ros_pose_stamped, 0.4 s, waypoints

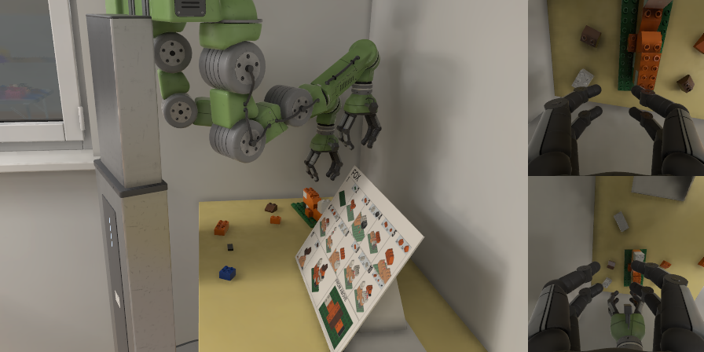R 539 -112 272, 1 0 -100, -97 23 0, 43, tips 18 -29 147, 18 29 147, -18 28 147, -18 -28 146. L 555 73 110, -1 1 -100, -97 23 1, 42, tips 19 29 147, 18 -29 147, -18 -29 147, -18 29 147. Base. Camera -413 -1192 654, 48 82 -33, 87 -50 1
right_pose: {position: {x: 0.5390, y: -0.1116, z: 0.2715}, orientation: {x: -0.619, y: 0.785, z: 0.000, w: 0.003}}
right_gripper: {position: 0.0428}
right_thumb: {thumb_x: 0.0182, thumb_y: -0.0293, thumb_z: 0.1467}
right_index: {index_x: 0.0184, index_y: 0.0295, index_z: 0.1468}
right_middle: {middle_x: -0.0184, middle_y: 0.0285, middle_z: 0.1466}
right_ring: {ring_x: -0.0184, ring_y: -0.0283, ring_z: 0.1462}
left_pose: {position: {x: 0.5551, y: 0.0734, z: 0.1102}, orientation: {x: -0.619, y: 0.785, z: 0.007, w: 0.001}}
left_gripper: {position: 0.0418}
left_thumb: {thumb_x: 0.0186, thumb_y: 0.0289, thumb_z: 0.1465}
left_index: {index_x: 0.0184, index_y: -0.0289, index_z: 0.1466}
left_middle: {middle_x: -0.0184, middle_y: -0.0286, middle_z: 0.1468}
left_ring: {ring_x: -0.0184, ring_y: 0.0285, ring_z: 0.1468}
base: {forward: 0.0000, left: 0.0000, turn_left: 0.000}

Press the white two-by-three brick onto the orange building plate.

right_pose: {position: {x: 0.5415, y: -0.1114, z: 0.2702}, orientation: {x: -0.619, y: 0.785, z: 0.000, w: 0.003}}
right_gripper: {position: 0.0427}
right_thumb: {thumb_x: 0.0182, thumb_y: -0.0288, thumb_z: 0.1471}
right_index: {index_x: 0.0184, index_y: 0.0293, index_z: 0.1468}
right_middle: {middle_x: -0.0184, middle_y: 0.0278, middle_z: 0.1459}
right_ring: {ring_x: -0.0184, ring_y: -0.0287, ring_z: 0.1463}
left_pose: {position: {x: 0.6151, y: 0.0588, z: 0.0790}, orientation: {x: -0.417, y: 0.909, z: 0.002, w: 0.000}}
left_gripper: {position: 0.0423}
left_thumb: {thumb_x: 0.0186, thumb_y: 0.0290, thumb_z: 0.1470}
left_index: {index_x: 0.0184, index_y: -0.0290, index_z: 0.1468}
left_middle: {middle_x: -0.0184, middle_y: -0.0290, middle_z: 0.1469}
left_ring: {ring_x: -0.0184, ring_y: 0.0289, ring_z: 0.1469}
base: {forward: 0.0001, left: 0.0000, turn_left: 0.000}
